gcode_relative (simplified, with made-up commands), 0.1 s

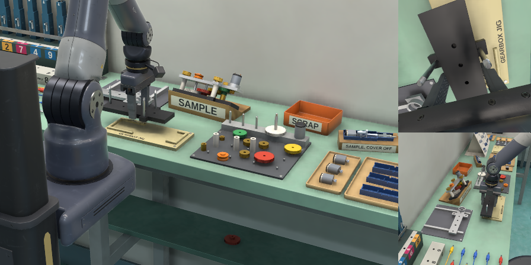R 415 47 49, 1 1 -100, -100 -1 -1, 58. Base. Camera -1055 -851 782, 82 39 -42, 44 -90 1

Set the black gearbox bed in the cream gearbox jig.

G91 G1 X-3.2 Y-1.7 Z-3.1 A0.0 B0.0 C0.0 S48.1
